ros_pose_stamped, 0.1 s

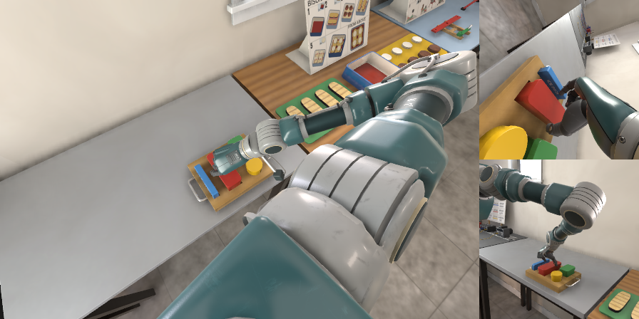R 345 -219 86, 47 -9 -88, 19 98 1, 48, tips 15 4 124, 15 89 125, 6 43 72, -10 40 62, -21 40 56. Base. Camera 97 -51 687, 33 -33 -88, -70 -71 0
pose: {position: {x: 0.3446, y: -0.2191, z: 0.0865}, orientation: {x: 0.094, y: 0.964, z: -0.021, w: 0.246}}
gripper: {position: 0.0475}
thumb: {thumb_x: 0.0145, thumb_y: 0.0037, thumb_z: 0.1242}
index: {index_x: 0.0149, index_y: 0.0890, index_z: 0.1253}
middle: {middle_x: 0.0061, middle_y: 0.0435, middle_z: 0.0716}
ring: {ring_x: -0.0096, ring_y: 0.0403, ring_z: 0.0624}
little: {little_x: -0.0215, little_y: 0.0397, little_z: 0.0562}
base: {forward: 0.0000, left: 0.0000, turn_left: 0.000}

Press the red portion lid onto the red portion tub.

pose: {position: {x: 0.3435, y: -0.2248, z: 0.1044}, orientation: {x: 0.093, y: 0.964, z: -0.017, w: 0.249}}
gripper: {position: 0.0464}
thumb: {thumb_x: 0.0151, thumb_y: 0.0047, thumb_z: 0.1243}
index: {index_x: 0.0153, index_y: 0.0887, index_z: 0.1253}
middle: {middle_x: 0.0061, middle_y: 0.0434, middle_z: 0.0740}
ring: {ring_x: -0.0097, ring_y: 0.0402, ring_z: 0.0654}
little: {little_x: -0.0217, little_y: 0.0400, little_z: 0.0578}
